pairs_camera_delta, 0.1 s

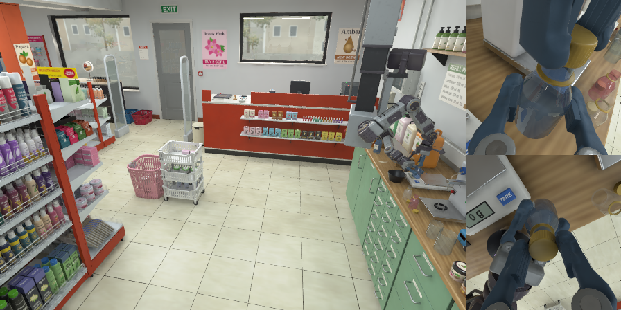R 1170 47 1691, -1 91 41, -45 36 -82, 26. L 1171 109 1717, 31 59 -75, -95 13 -29, 40. Base. Camera 934, 0 -91 -41

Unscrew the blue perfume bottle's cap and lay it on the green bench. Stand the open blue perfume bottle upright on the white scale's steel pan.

R: position x=-3 y=-3 z=-3 rotation rx=+0.0 ry=+0.2 rz=+0.0 grip=-11 | L: position x=+0 y=+0 z=+0 rotation rx=-0.1 ry=+0.0 rz=+0.0 grip=-11 | base forward=+0 left=+0 turn_left=+0.0
